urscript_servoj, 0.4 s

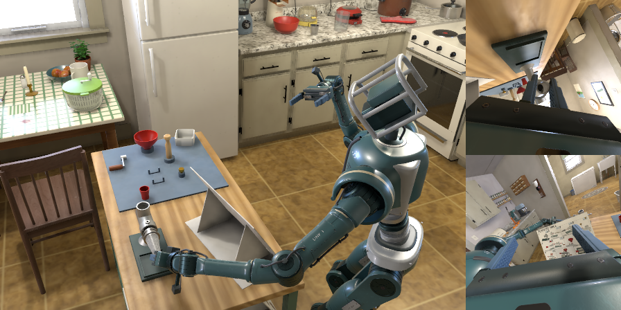R joints 39 37 8 122 -69 77 0, 386 -159 471, 24 97 -7, 93 -25 -28, 110. L joints 42 59 -41 56 -63 35 83, 631 515 119, 82 -26 -50, 54 64 55, 23. Torso joints 418. Base. Camera -122 1362 1248, 40 -74 -54, -88 -47 0
servoj([0.6824, 0.6412, 0.1433, 2.1365, -1.2055, 1.3372, 0.0048]) # right
rq_move(0) # right
servoj([0.7306, 1.0324, -0.7201, 0.9690, -1.1070, 0.6114, 1.4430]) # left
rq_move(201) # left
set_torso([0.418])
set_base([0.000, 0.000, 0.0000])

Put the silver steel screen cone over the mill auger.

servoj([0.6817, 0.6413, 0.1443, 2.1364, -1.2049, 1.3376, 0.0043]) # right
servoj([0.7839, 0.9955, -0.7561, 0.9412, -1.1515, 0.6101, 1.4833]) # left
rq_move(255) # left
set_base([0.000, 0.000, 0.0001])
